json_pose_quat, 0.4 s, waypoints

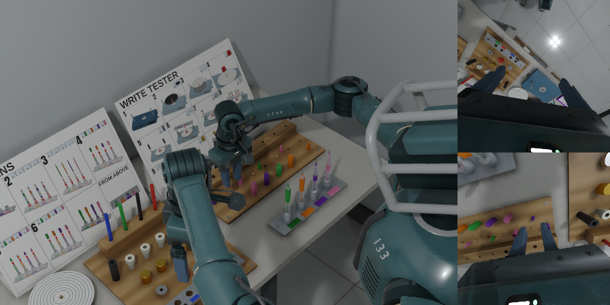R 514 -333 952, 0 1 -100, 49 87 1, 28. L 452 110 1203, 0 0 -100, 0 100 0, 110. Base. Camera 144 819 2134, 23 -71 -67, -96 -27 -4
{"right": {"position": [0.514, -0.333, 0.952], "rotation": [0.002, -0.256, -0.967, -0.003], "gripper": 0.028}, "left": {"position": [0.452, 0.110, 1.203], "rotation": [0.000, 0.000, 1.000, 0.000], "gripper": 0.110}, "base": [0.000, 0.000, 0.000]}

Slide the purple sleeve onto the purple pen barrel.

{"right": {"position": [0.564, -0.324, 0.910], "rotation": [-0.002, -0.260, -0.966, -0.001]}, "left": {"position": [0.453, 0.110, 1.203]}}
